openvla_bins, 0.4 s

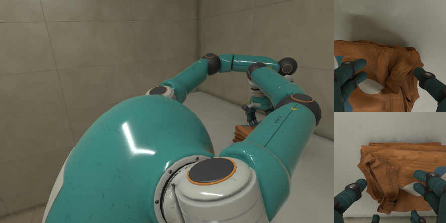R 394 61 809, 27 87 40, -39 -28 88, 77, tips 0 -47 146, 12 46 147, -12 46 147. L 503 39 858, 14 92 37, 39 29 -87, 76, tips 0 48 146, 12 -46 147, -12 -46 147. Base. Camera 490, -5 -94 -34

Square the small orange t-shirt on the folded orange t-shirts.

128 136 130 120 129 127 155 128 128 128 128 128 128 128 128 128 129 135 129 120 130 125 156 128 128 128 128 128 128 128 128 128 128 128 128
